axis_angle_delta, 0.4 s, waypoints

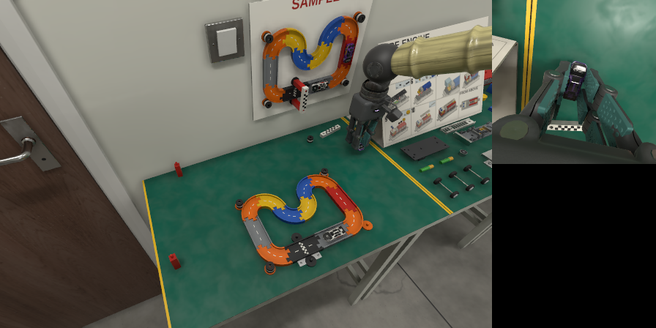R 794 -280 50, 0 0 -100, -16 99 0, 21. Base. Camera 260 127 583, 69 -9 -72, -18 -98 -5

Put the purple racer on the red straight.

position: -9.2 6.5 1.7; rotation: -0.11 0.16 0.98 1.9; gripper: 1.6
base: 0.0 0.0 0.0
